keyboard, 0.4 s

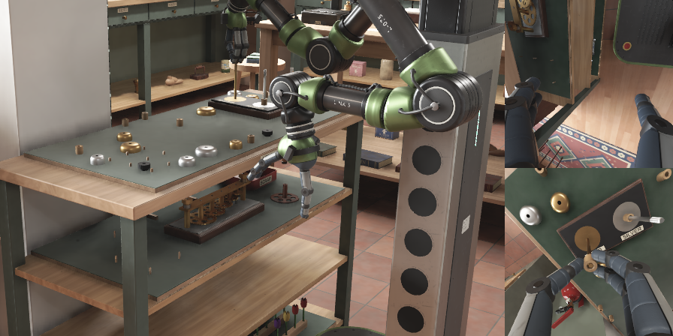R -42 399 2284, 2 100 -5, 49 -5 -87, 8, tips 0 -14 146, 12 12 147, -12 11 147. L 75 573 1581, -31 92 23, 74 39 -55, 126, tips 0 75 145, 12 -74 147, -12 -74 147. Base. Camera 565, 1 31 95, 100 -3 0

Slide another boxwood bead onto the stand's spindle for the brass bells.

R> d2 f44 w1 k7 e1 j13 x8
